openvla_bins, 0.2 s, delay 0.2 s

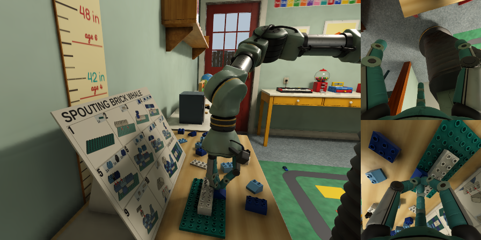R 99 163 496, -1 96 27, -97 -7 22, 0, tips 0 -8 147, 7 3 147, -6 3 147. L 330 -56 235, 0 96 27, -11 -27 96, 142, tips 0 82 147, 71 -41 147, -71 -41 147. Base. Camera 334, 0 -96 -27

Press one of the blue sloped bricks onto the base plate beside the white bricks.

128 119 125 128 128 128 0 128 127 128 128 128 128 128 128 128 128 128 128 128 128 128 255 128 128 128 128 128 128 128 128 128 128 128 128
